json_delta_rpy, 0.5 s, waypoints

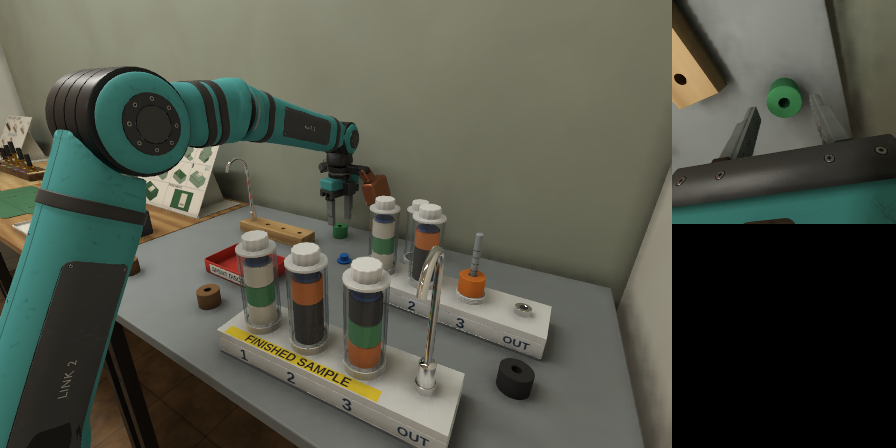R 887 -45 59, 0 0 -100, 96 -28 0, 58. Camera 83 -430 396, 83 41 -37, 44 -90 -1

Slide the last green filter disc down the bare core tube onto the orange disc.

{"arm": {"position": {"x": 0.2, "y": 0.6, "z": -27.6}, "rotation": {"roll": 0.0, "pitch": -0.1, "yaw": 0.0}}}
